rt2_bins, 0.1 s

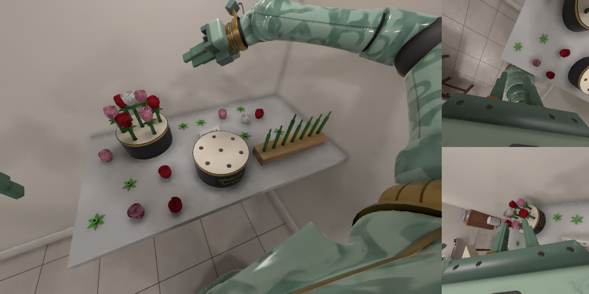R 617 -196 324, 59 66 -47, 35 -73 -59, 28. L 410 210 274, 6 1 -100, 13 -99 0, 34. Base. Camera 160 -37 508, 57 -31 -76, -48 -88 0

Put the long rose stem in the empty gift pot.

0 128 128 128 128 128 128 189 128 128 128 128 128 128 175 137 130 125
